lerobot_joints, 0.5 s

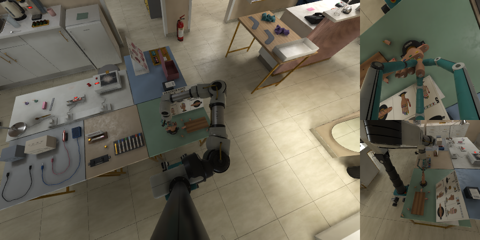R joints 99 31 -118 104 -90 65 -134, 449 -60 221, 3 1 -100, 90 43 3, 12, tips 0 -13 198, 11 6 199, -11 6 199. Torso joints 513. Base. Camera 32 -27 1234, 37 -13 -92, -34 -94 0
{"j1.pos": 98.7, "j2.pos": 31.1, "j3.pos": -117.9, "j4.pos": 104.0, "j5.pos": -89.5, "j6.pos": 64.5, "j7.pos": -134.2, "grip.pos": 7, "thumb_x.pos": 0.0, "thumb_y.pos": -12.9, "thumb_z.pos": 198.4, "index_x.pos": 10.9, "index_y.pos": 6.0, "index_z.pos": 199.2, "middle_x.pos": -10.5, "middle_y.pos": 5.7, "middle_z.pos": 199.3, "t1.pos": 513.1, "forward.pos": 0.0, "left.pos": 0.0, "turn_left.pos": 0.0}

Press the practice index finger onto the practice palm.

{"j1.pos": 96.7, "j2.pos": 30.3, "j3.pos": -118.8, "j4.pos": 103.2, "j5.pos": -92.1, "j6.pos": 62.9, "j7.pos": -132.0, "grip.pos": 0, "thumb_x.pos": 0.0, "thumb_y.pos": 1.3, "thumb_z.pos": 193.4, "index_x.pos": -10.3, "index_y.pos": -5.1, "index_z.pos": 190.2, "middle_x.pos": 9.7, "middle_y.pos": -6.9, "middle_z.pos": 190.2, "t1.pos": 513.1, "forward.pos": 0.0, "left.pos": 0.0, "turn_left.pos": 0.0}
